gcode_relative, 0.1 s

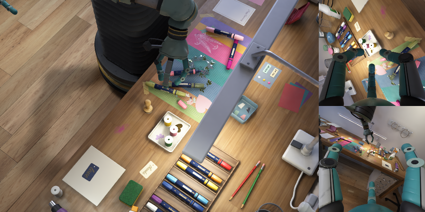R 540 -90 295, -13 99 -7, 99 12 -9, 142, tips 0 -82 147, 71 41 147, -71 41 147. L 468 480 170, 55 19 -81, -9 -95 -29, 43, tips 0 29 146, 26 -15 147, -26 -15 147. Camera 1007 834 1251, -37 -27 -89, -58 81 0

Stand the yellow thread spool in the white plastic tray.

M2
